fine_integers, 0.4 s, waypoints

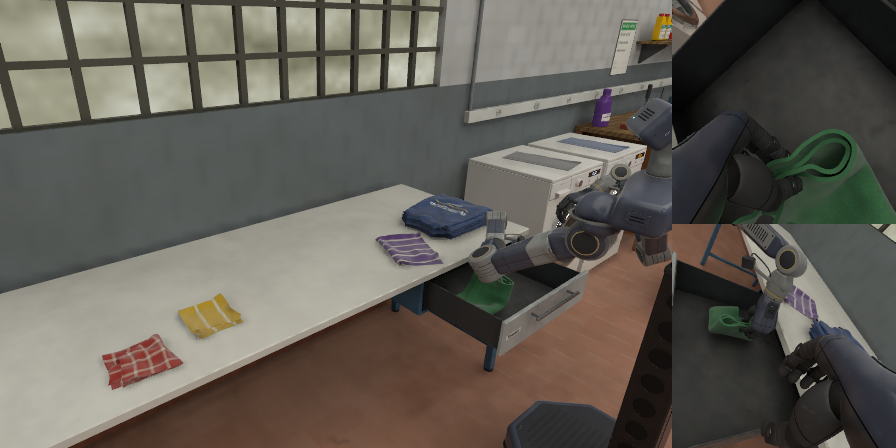R 351 -299 932, 12 17 -98, 56 80 21, 51, tips 14 14 125, 21 80 126, 4 80 126, -13 80 122, -27 82 109. L 461 -16 738, 0 38 -92, 0 92 38, 4, tips 18 -33 125, 21 -54 127, 4 -52 125, -13 -47 121, -27 -49 109. Base. Camera -355 1397 1611, 72 -57 -40, -62 -79 0
35139,-29945,93202,9223,29228,3077,5113,1448,1397,12453,2092,7991,12568,427,8030,12563,-1300,8015,12171,-2700,8216,10896,46135,-1595,73829,34,-30810,-6119,440,1754,-3326,12520,2071,-5354,12652,415,-5178,12465,-1281,-4696,12138,-2710,-4886,10945,0,0,0

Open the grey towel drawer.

35137,-29937,93205,9221,29228,3070,5125,1454,1394,12453,2087,7922,12570,430,7961,12563,-1297,8033,12173,-2711,8149,10892,46138,-5359,69961,48,-30385,-7938,0,1738,-5896,11530,1964,-3851,12053,411,-4733,12217,-1267,-4734,12113,-2701,-4885,10945,16,3,0
